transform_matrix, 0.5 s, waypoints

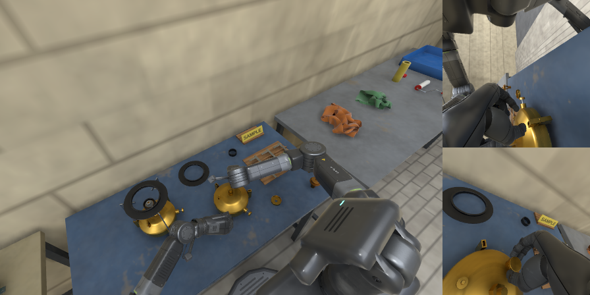R 491 -93 97, 0 0 -100, 88 -48 0, 23, tips 15 28 124, 23 65 125, 6 67 125, -10 43 56, -22 42 51. L 357 35 95, 46 -54 -70, 72 69 -6, 14, tips 15 -27 124, 15 -67 125, 6 -44 75, -10 -41 66, -21 -39 60. Base. Camera 38 205 939, 59 -33 -74, -54 -84 -5
right matrix: 0.479 0.878 0.005 0.491 0.878 -0.479 0.004 -0.093 0.006 0.002 -1.000 0.097; gripper: 0.023; thumb: 0.015 0.028 0.124; index: 0.023 0.065 0.125; middle: 0.006 0.067 0.125; ring: -0.010 0.043 0.056; little: -0.022 0.042 0.051
left matrix: -0.516 0.723 0.459 0.357 0.480 0.688 -0.545 0.035 -0.710 -0.061 -0.702 0.095; gripper: 0.014; thumb: 0.015 -0.027 0.124; index: 0.015 -0.067 0.125; middle: 0.006 -0.044 0.075; ring: -0.010 -0.041 0.066; little: -0.021 -0.039 0.060
base: 0.000 0.000 0.000

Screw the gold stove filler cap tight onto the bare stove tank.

right matrix: 0.723 0.691 -0.001 0.490 0.691 -0.723 -0.004 -0.093 -0.003 0.003 -1.000 0.098; gripper: 0.008; thumb: 0.016 0.037 0.122; index: 0.023 0.061 0.124; middle: 0.006 0.062 0.123; ring: -0.011 0.043 0.056
left matrix: -0.516 0.723 0.459 0.357 0.479 0.688 -0.545 0.035 -0.710 -0.061 -0.702 0.095; thumb: 0.015 -0.026 0.124; middle: 0.006 -0.043 0.075
